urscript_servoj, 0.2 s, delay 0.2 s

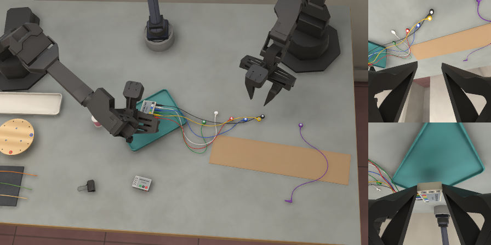R joints 47 41 63 30 88 -121, 326 -40 68, -49 21 -85, -30 -95 -6, 39. L joints 33 -23 130 0 43 -2, 333 293 164, 42 -27 -87, 56 83 1, 40. Camera 1062 192 1541, -44 -7 -90, 2 100 -9
servoj([0.8152, 0.7165, 1.1028, 0.5200, 1.5400, -2.1169]) # right
rq_move(104) # right
servoj([0.5751, -0.4039, 2.2672, 0.0004, 0.7565, -0.0267]) # left
rq_move(102) # left

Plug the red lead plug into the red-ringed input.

servoj([0.7881, 0.8001, 1.0997, 0.5875, 1.5527, -2.1951]) # right
rq_move(120) # right
